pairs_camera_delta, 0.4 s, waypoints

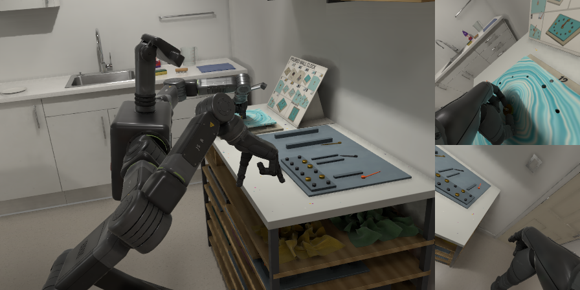R 110 87 1039, 7 93 36, 99 -10 6, 65, tips 15 -9 124, 15 99 126, 7 44 74, -10 40 66, -21 39 60. L 121 -129 2018, 7 93 36, 21 34 -92, 9, tips 18 -29 107, 18 -63 108, 7 -44 65, -9 -41 57, -21 -40 52. Base. Camera 645, -7 -93 -36

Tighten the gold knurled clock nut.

R: position x=+0 y=+0 z=+1 rotation rx=-0.1 ry=+0.0 rz=+0.0 grip=-1 thumb thumb_x=+0 thumb_y=+0 thumb_z=+0 index index_x=+0 index_y=+4 index_z=-1 middle middle_x=+0 middle_y=+0 middle_z=-1 ring ring_x=+0 ring_y=+0 ring_z=-1 little little_x=+0 little_y=+0 little_z=+0 | L: position x=+0 y=+0 z=+3 rotation rx=+3.4 ry=+44.9 rz=+17.3 grip=-9 thumb thumb_x=+1 thumb_y=-11 thumb_z=-5 index index_x=+2 index_y=+9 index_z=-5 middle middle_x=+0 middle_y=-1 middle_z=-2 ring ring_x=-1 ring_y=-1 ring_z=-1 little little_x=+0 little_y=-1 little_z=-1 | base forward=+0 left=+0 turn_left=+0.0
